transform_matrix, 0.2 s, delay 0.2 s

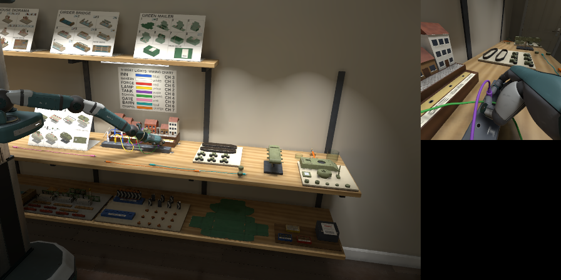R 682 543 39, 6 64 -76, 100 1 9, 2, tips 20 35 106, 18 57 107, 6 45 63. Base. Camera 1280 -1374 822, -12 93 -35, 99 15 4
matrix: -0.061 0.996 0.062 0.682 0.764 0.007 0.645 0.543 0.642 0.087 -0.762 0.039; gripper: 0.002; thumb: 0.020 0.035 0.106; index: 0.018 0.057 0.107; middle: 0.006 0.045 0.063
base: 0.000 0.000 0.000

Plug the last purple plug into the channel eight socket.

matrix: -0.060 0.997 0.056 0.681 0.766 0.010 0.643 0.542 0.641 0.081 -0.764 0.028; gripper: 0.000; thumb: 0.020 0.054 0.095; index: 0.022 0.041 0.097; middle: 0.006 0.045 0.062
